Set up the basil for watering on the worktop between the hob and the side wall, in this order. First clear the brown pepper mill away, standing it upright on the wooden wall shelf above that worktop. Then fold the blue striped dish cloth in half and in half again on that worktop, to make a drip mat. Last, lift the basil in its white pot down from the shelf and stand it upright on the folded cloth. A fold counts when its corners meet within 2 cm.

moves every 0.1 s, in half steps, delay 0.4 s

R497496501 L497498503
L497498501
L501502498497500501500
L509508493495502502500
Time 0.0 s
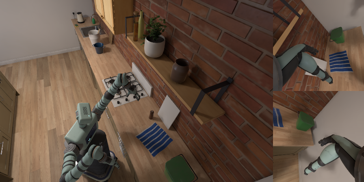C547 R465782335500600500594500466081t513490603i518589604m503590605e393782310 L499735450500600500406500533080t513510603i518411604m503411605e445754475

R499498504 L519514488491504501500
L528520482489504502500
L536526477485506505500
L543530471482508504500
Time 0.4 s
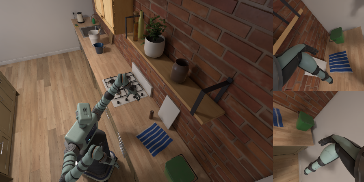C547 R465782335500600500594500466081t513490603i518589604m503590605e393782310 L499735449499600499406500534080t513510603i518411604m503411605e445754474

L548532468476506502500
L552536468472506500500
L558538468471508498500
L560536469466508494500
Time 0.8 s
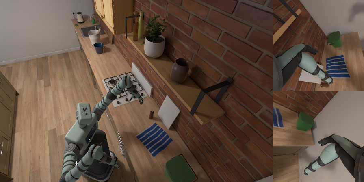C547 R465782335500600500594500466081t513490603i518589604m503590605e393782310 L507741444496599490407500538080t513510603i518411604m503411605e450757477

L562534471463506491500
L559530477460506487500
L556524480456508482500
L551518482453508477500
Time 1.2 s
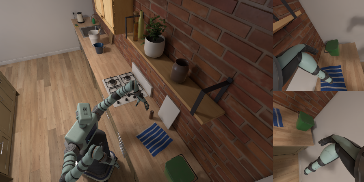C547 R465782335500600500594500466081t513490603i518589604m503590605e393782310 L519749436495595470410509542080t513510603i518411604m503410605e460765484

L542512485451508476500
L529504489448510474500
L519496494446510472500e513564552
L515492501444506473500e508562548
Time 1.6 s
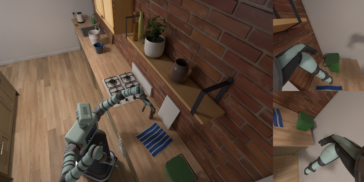C547 R465782335500600500594500466081t513490603i518589604m503590605e393782310 L533755429503582443414531540080t513510603i518411604m503410605e469777495

L510492512441502476500e508562543
L510492525437498479500e505562540
L514494543439490482500e501558537
L517502559439482486500
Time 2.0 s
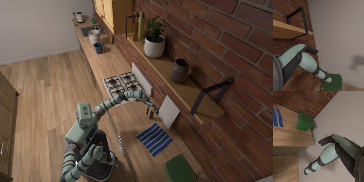C547 R465782335499600500594500467081t513490603i518589604m503590605e393782310 L540755426512553416426561528080t513510603i518411604m503410605e474791506

L518510575440474491500e496554535
L519520588444468497500e491550537
L521536595447462504500e486548533
L519548600452458508500e485544531
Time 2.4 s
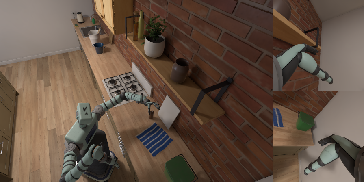C547 R465782335499600500594500467081t513490603i518589604m503590605e393782310 L544753433522508403436576492080t513510603i518411604m503410605e474803516

L517560604457456514500e479536533
L511572604459456519500e478530530
L506584600464456523500e480528527
L499590596469456527500e478522526
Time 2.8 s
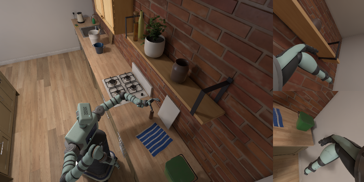C547 R465782335499600500594500467081t513490603i518589604m503590605e393782310 L549758453546470416445564447080t513510603i518411604m503410605e471813525

L491596588474458531500e478524524
L486594580477460534500e483516517
L480592572479464533500e484514515
L474588561482468532500e484514515
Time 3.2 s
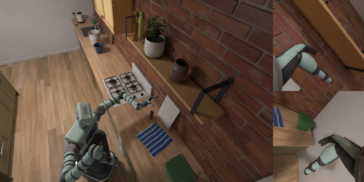C547 R465782335499600500594500466081t513490603i518589604m503590605e393782310 L553775477574460447460538416080t513510603i518411604m503410605e466820532

L471582551485472531500
L472574543487474529500
L472564537489478526500e491506507
L475552529491484520500e494512504
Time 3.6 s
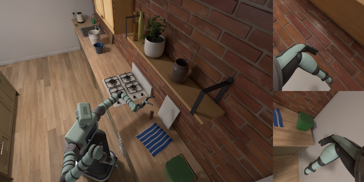C547 R465782335499600500594500467081t513490603i518589604m503590605e393782310 L550796495594474476480515403080t513510603i518411604m503410605e461823538

L478538520494488517500
L483528513495490513500
L488514509497494508500
hold
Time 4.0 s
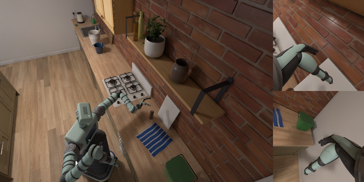C547 R465782335499600500594500467081t513490603i518589604m503590605e393782310 L544814505600493496496503400080t513510603i518411604m503410605e456824541

L496498501
hold
hold
hold
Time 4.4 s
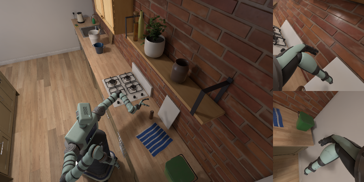C547 R465782335499600500594500467081t513490603i518589604m503590605e393782310 L542819508600500500500500400080t513510603i518411604m503410605e456824542

hold
L496496499
L494494498
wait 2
L497510501
L497526501
L498546499t500495501i500503501m500502500
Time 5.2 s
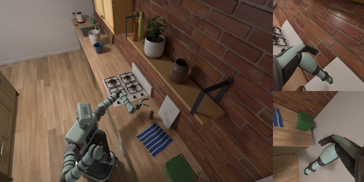C547 R465782335499600500594500466081t513490603i518589604m503590605e393782310 L541819508600500501501500400080t513510603i518411604m503410605e455824542

L498566499t500498501i500502501
L498582499t500495501i500503501
L497590501t500499500m500503500
L496584501m500502500
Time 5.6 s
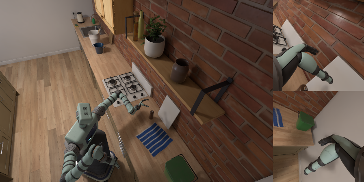C547 R465782335500600500594500466081t513490603i518589604m503590605e393782310 L541823508600500500500500400080t513510603i518411604m503410605e455825542

L496572499m500502500
L498554499
L496534499
L496514499
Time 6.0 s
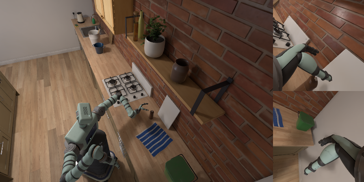C547 R465782335499600500594500467081t513490603i518589604m503590605e393782310 L541844508600500500500500400079t513506604i518415606m503414605e456836541

L498502499
hold
hold
L502510501e505504493
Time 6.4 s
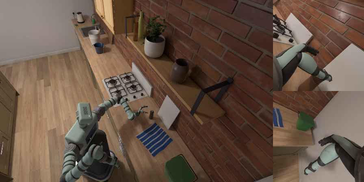C547 R465782335499600500594500467081t513490603i518589604m503590605e393782310 L541853508600500501501500400079t513506604i518415606m503414605e456841540

L510526502i500500499m500501500
L518544502
L525560503t500499500
L531558503m500501500
L533550502t500498500m500502500
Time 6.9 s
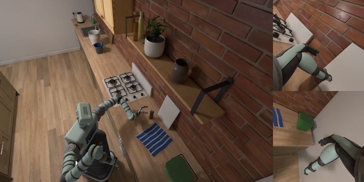C547 R465782335500600500594500466081t513490603i518589604m503590605e393782310 L542856508600500501501500400079t513506604i518415606m504414605e456843539

L534536500t500497501i500496499m500501500
L534524500t500490501i500499500m500503500
L536516500t500498500i500499499
L536512500t500499499i500501499m500504500
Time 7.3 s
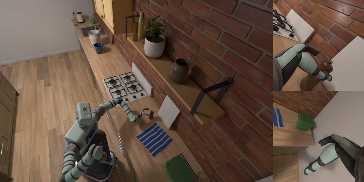C547 R465782335499600500594500466081t513490603i518589604m503590605e393782310 L548867508600500501501500400076t513505604i518418606m504415605e458851536

L539510499i500500499
L539510499t499500500i500498499m500503500e522508470
L536506500i500497498
L530504500t500499500i500497498m500501500
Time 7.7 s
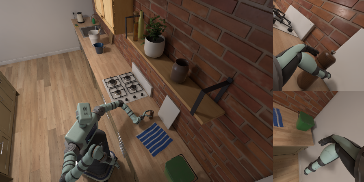C547 R465782335500600500594500466081t513490603i518589604m503590605e393782310 L556874508600500501501500400069t513499605i518417606m504418605e461856530

L515500501t500494501i500495499m500501500
Lt501484500i500501500m500504500
Lt501476499i500508501m500508500
Lt501477498i500512502m500508500
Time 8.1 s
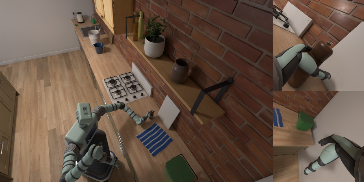C547 R465782335499600500594500466081t513490603i518589604m503590605e393782310 L566877508600500501501500400067t513501604i517421607m504421605e465859523

Lt501486498i500508501m500505500
Lt501488497i500509499m500510499
Lt500491497i500513497m500510499
Lt500491497i500513497
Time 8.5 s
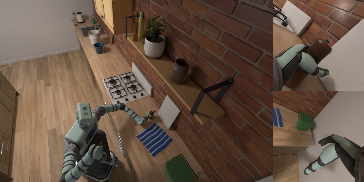C547 R465782335500600500594500466081t513490603i518589604m503590605e393782310 L568877509600500500500500400052t513488605i517422607m504425605e466859522

Lt500487496i500514495m500510498
Lt501484495i500512496m500512498
L498496499t501485495i500510497m500511498
L498484499t501486495
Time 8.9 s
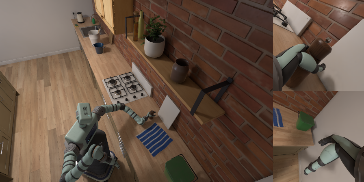C547 R465782335499600500594500466081t513490603i518589604m503590605e393782310 L568877509600500500500500400023t514472602i517436607m504437604e466859522

L498470499
L498456499m500501500
L496446499
L496450499
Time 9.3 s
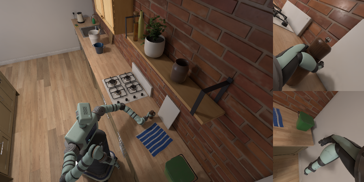C547 R465782335499600500594500466081t513490603i518589604m503590605e393782310 L568877509600500500500500400007t514466600i517444603m504449602e466859522

L496464499
L498478499
hold
hold
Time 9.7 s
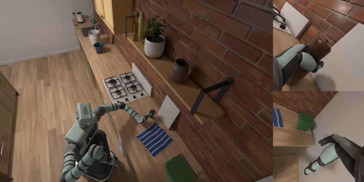C547 R465782335499600500594500466081t513490603i518589604m503590605e393782310 L568869509600500501501500400006t513466601i518444603m504450602e466856524

Lm500502499
L496494501
R494490500e497492501 L496488501
R494478500e492476504 L496476499e493502491
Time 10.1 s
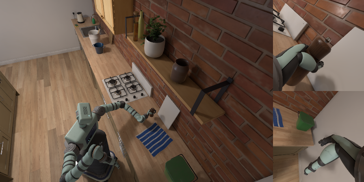C547 R465782335499600500594500466081t513490603i518589604m503590605e393782310 L568865509600500501501500400006t513466601i518444603m504450602e466854525

R493466502e489464507 L496464499498500499500e488504485
R493458502e491456507 L495456502e487496483
R494448500499500497500e493450508 L496448501e487486483
R496444499e494448511 L496444499t502488496i500505500m500502499e490480481
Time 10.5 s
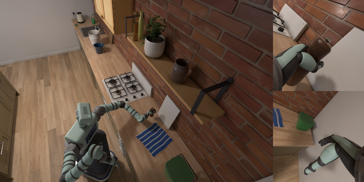C547 R465780335499600500594500467081t513490603i518589604m503590605e392779310 L568863508600500500500500400006t513466601i518444603m504451602e465854525

R499450497500500500500e497452509 L496448499e492478482
R499458497e497456508 L498454499e494476483
R498462499e497460503 L498460499e495474483
R498462499e497460503 L496460499e495472483
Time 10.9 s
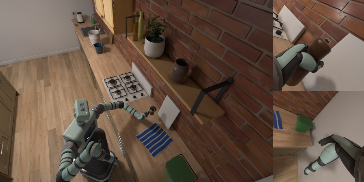C547 R464770336500600499594499467081t513490603i518589604m503590605e390771312 L568853509600500501501499400006t513466601i518444603m504451602e463852523

R496458499e497456503 L496458499e495470483
R496454499e498454506 L496454499e495470483
R496458499e499458504 L496456499e495470483
R498458499e499458504 L497458501e495470483
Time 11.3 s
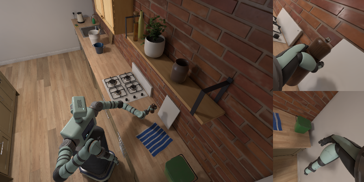C547 R464761335500600500594500467081t513490603i518589604m503590605e389761313 L568844509600500501501499400007t513467601i518443604m504452601e461846520

R498458499e499458502 L498458499e497470484
R498460499e499460502 L496458499e497470484
R498462499e499460502 L496458499e495472483
R496460499e499460502 L498460499e496472482
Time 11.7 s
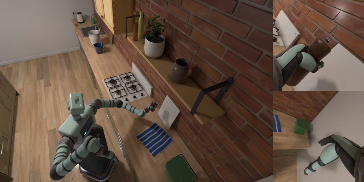C547 R464752335500600499594500467081t513490603i518589604m503590605e388751314 L568835509600500501501499400007t513467601i518443604m504452601e459840517

R496460499e501460503 L497458501e496472482
R498464499e500462500 L496462499e495476479
R498474499e499466497 L496472499m500502499e496480477
R496486499e499480497 L496484499e497492480
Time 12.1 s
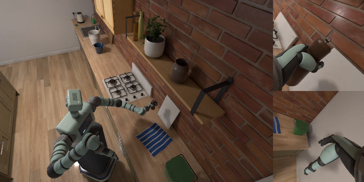C547 R465743335500600500594500467081t513490603i518589604m503590605e387741315 L568826509600500501501499400007t513467601i518443604m504452601e458833514

L496494499e499502487
R496498499 Le500506494
hold
hold
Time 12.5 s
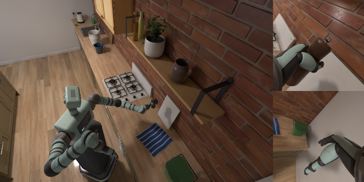C547 R465736335500600499594500467081t513490603i518589604m503590605e386732314 L568820509600500501501499400006t513467601i518443604m504452601e456828509

hold
L492480499
L486462497502500501500
L481444495502502501500
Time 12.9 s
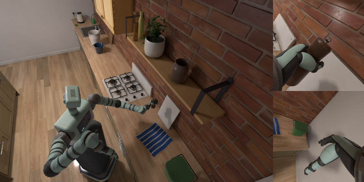C547 R465737335500600500594500467081t513490603i518589604m503590605e386732314 L568820508600500500500499400006t513467601i518443604m504453600e456829508

L475428493500504500500
L469410491500504500500
L466400489500504500500
L464398489500506500500
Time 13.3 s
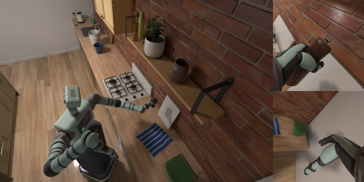C547 R465737335500600500594500467081t513490603i518589604m503590605e386732314 L566814508600500500500500400006t513467601i518443604m504453600e455829510

L464396489e514470520
L466394489500504500500i499506499m500502499
L466394489500506500500
L466396489501506498500
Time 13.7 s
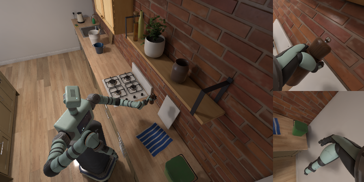C547 R465737335500600500594500467081t513490603i518589604m503590605e386732314 L560796506600500497497500400006t513467601i518443604m504453600e455827514

L467396492501504498500
L470394493500504500500
L472392494500506500500
L474392495500506500500e528432504
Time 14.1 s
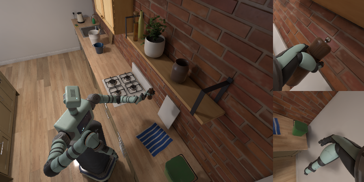C547 R465737335500600500594500467081t513490603i518589604m503590605e386732315 L552774504600500493493500400006t513467601i517443604m504453600e459820517

L475392497502506501500
L477394498500506500500
L479392499500506500500
L481390499500506500500
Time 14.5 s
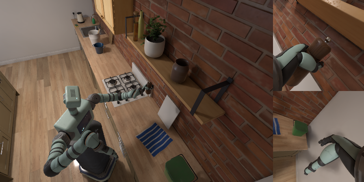C547 R465737335500600500594500467081t513490603i518589604m503590605e386732315 L547752502599500489489500401006t514467601i517443604m504453600e465809518

L483392500500506500500
L486392503501506498500
L488390504501506498500
L489390502500506500500
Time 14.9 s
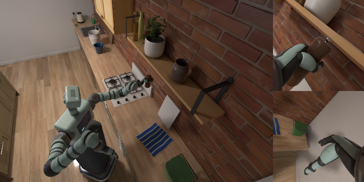C547 R465736335500600499594500467081t513490603i518589604m503590605e386732315 L543729502599501485485500401006t514467601i517443604m504453600e470793517

L489392502
L492398505501504498500
L498408506501506498500
L509422510
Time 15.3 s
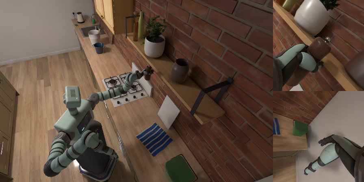C547 R465737335500600499594500467081t513490603i518589604m503590605e386732315 L541702502598501480480500402006t514467601i517443604m504453600e474770510

L520436514e494444453
L523454513501500498500
L521470508
L511484504
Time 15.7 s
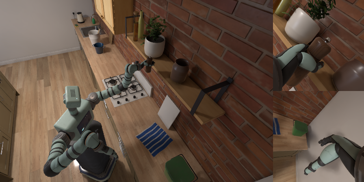C547 R465736335500600499594500467081t513490603i518589604m503590605e386732315 L541684503597501477477500403006t514467601i517443604m504453600e474757504

L499494502
hold
L496498500
hold
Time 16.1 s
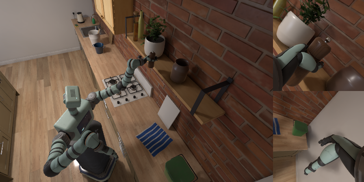C547 R465737335500600500594500467081t513490603i518589604m503590605e386732315 L546676506597501476476500403006t514467601i517443604m504453600e472746497

hold
L507500505
L519504511
L530508517
L539510521e498496482
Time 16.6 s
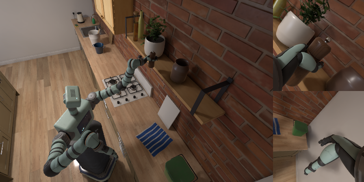C547 R465736335500600499594500467081t513490603i518589604m503590605e386732315 L546676506597500477477500403006t514467601i517443604m504453600e472746496

L542512524e498488482
L541512522
L535510519
L529508519
